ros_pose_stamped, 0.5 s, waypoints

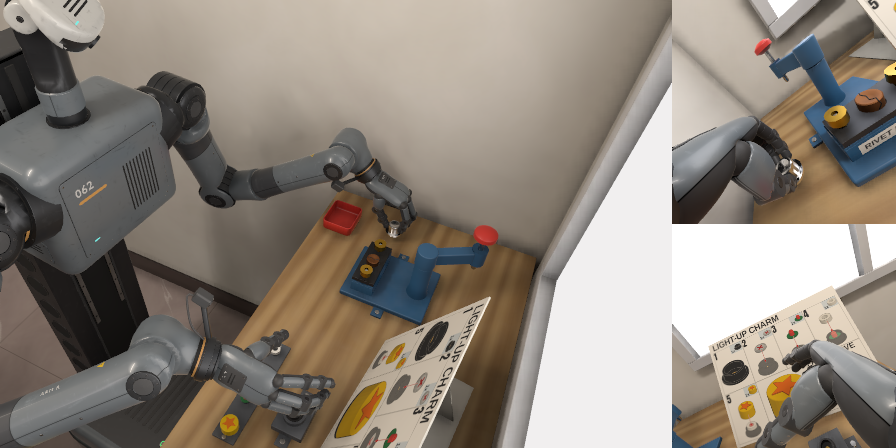R 557 -79 184, 39 80 -45, 91 -42 4, 96, tips 17 -13 122, 29 106 124, 6 107 125, -18 107 121. L 516 415 46, 18 2 -98, -98 -12 -18, 20, tips 17 -30 123, 25 -67 124, 6 -65 124, -14 -42 56. Base. Camera 768 -454 932, -30 64 -71, 88 48 6
right_pose: {position: {x: 0.5574, y: -0.0793, z: 0.1841}, orientation: {x: -0.713, y: -0.466, z: -0.450, w: 0.268}}
right_gripper: {position: 0.0960}
right_thumb: {thumb_x: 0.0168, thumb_y: -0.0127, thumb_z: 0.1219}
right_index: {index_x: 0.0291, index_y: 0.1059, index_z: 0.1235}
right_middle: {middle_x: 0.0056, middle_y: 0.1070, middle_z: 0.1246}
right_ring: {ring_x: -0.0180, ring_y: 0.1068, ring_z: 0.1211}
left_pose: {position: {x: 0.5158, y: 0.4151, z: 0.0457}, orientation: {x: -0.747, y: 0.658, z: -0.059, w: 0.067}}
left_gripper: {position: 0.0197}
left_thumb: {thumb_x: 0.0165, thumb_y: -0.0298, thumb_z: 0.1230}
left_index: {index_x: 0.0253, index_y: -0.0668, index_z: 0.1242}
left_middle: {middle_x: 0.0056, middle_y: -0.0653, middle_z: 0.1239}
left_ring: {ring_x: -0.0135, ring_y: -0.0424, ring_z: 0.0562}
base: {forward: 0.0000, left: 0.0000, turn_left: 0.000}

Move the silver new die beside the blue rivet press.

right_pose: {position: {x: 0.5572, y: -0.0794, z: 0.1839}, orientation: {x: -0.713, y: -0.466, z: -0.450, w: 0.269}}
left_pose: {position: {x: 0.5155, y: 0.4155, z: 0.0293}, orientation: {x: -0.752, y: 0.658, z: -0.023, w: 0.023}}
left_gripper: {position: 0.0047}
left_thumb: {thumb_x: 0.0181, thumb_y: -0.0463, thumb_z: 0.1176}
left_index: {index_x: 0.0244, index_y: -0.0586, index_z: 0.1221}
left_middle: {middle_x: 0.0056, middle_y: -0.0582, middle_z: 0.1217}
left_ring: {ring_x: -0.0134, ring_y: -0.0425, ring_z: 0.0561}
